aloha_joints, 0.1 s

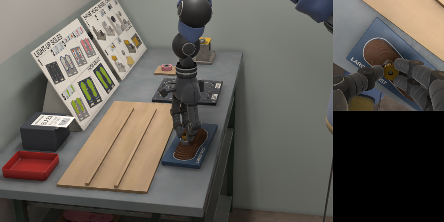R joints 125 31 -124 127 -61 15 -101, 603 -128 76, 0 0 -100, 21 -98 0, 15, tips 0 -19 176, 15 18 178, -15 20 178. Torso joints 597. Camera 870 1295 789, -13 -90 -41, -99 16 -3
[2.186, 0.541, -2.166, 2.218, -1.070, 0.265, -1.762, 0.10, 0.000, -0.019, 0.176, 0.015, 0.018, 0.178, -0.015, 0.020, 0.178, 0.597]

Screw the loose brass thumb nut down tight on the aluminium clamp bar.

[2.172, 0.547, -2.149, 2.213, -1.086, 0.264, -1.340, 0.00, 0.000, -0.006, 0.171, 0.015, 0.007, 0.174, -0.015, 0.008, 0.174, 0.597]
